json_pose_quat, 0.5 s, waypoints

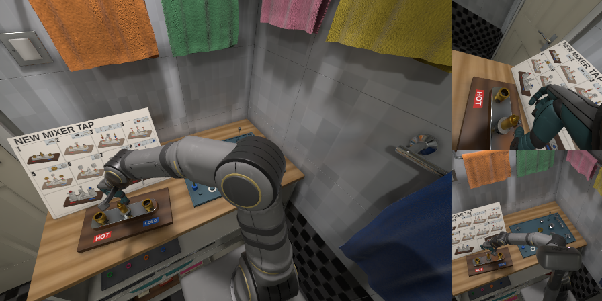R 435 295 121, -3 5 -100, 79 62 0, 30, tips 12 10 91, 13 69 91, 6 37 62. Base. Camera 13 122 624, 65 -32 -69, -45 -90 0
{"arm": {"position": [0.435, 0.295, 0.121], "rotation": [0.025, -0.437, -0.899, -0.015], "gripper": 0.030, "thumb": [0.012, 0.010, 0.091], "index": [0.013, 0.069, 0.091], "middle": [0.006, 0.037, 0.062]}, "base": [0.000, 0.000, 0.000]}

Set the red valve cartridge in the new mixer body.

{"arm": {"position": [0.436, 0.295, 0.123], "gripper": 0.039, "thumb": [0.014, 0.003, 0.100], "index": [0.014, 0.078, 0.102], "middle": [0.005, 0.041, 0.081]}}
